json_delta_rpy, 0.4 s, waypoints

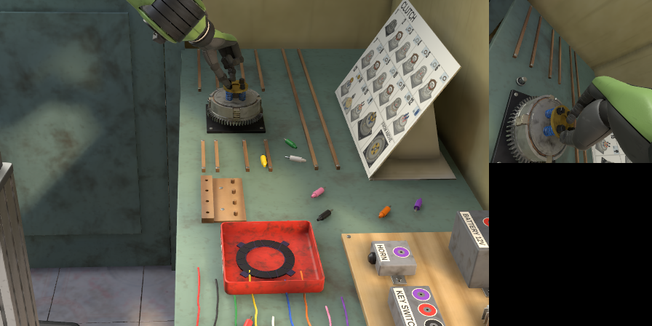R 349 -508 116, -10 -38 -92, 93 -36 5, 6, tips 15 32 125, 15 62 125, 7 43 71, -10 40 66. Base. Camera -1148 -604 814, 85 3 -53, 5 -100 3

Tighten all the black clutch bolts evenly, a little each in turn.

{"arm": {"position": {"x": 0.0, "y": 0.0, "z": -8.0}, "rotation": {"roll": -1.4, "pitch": 0.9, "yaw": 11.4}, "thumb": {"thumb_x": 0.2, "thumb_y": 0.1, "thumb_z": 0.1}, "index": {"index_x": 0.2, "index_y": -0.5, "index_z": -0.1}, "middle": {"middle_x": -0.4, "middle_y": -0.1, "middle_z": 2.9}, "ring": {"ring_x": 0.0, "ring_y": 0.1, "ring_z": -0.2}}, "base": {"forward": -0.1, "left": 0.0, "turn_left": 0.0}}
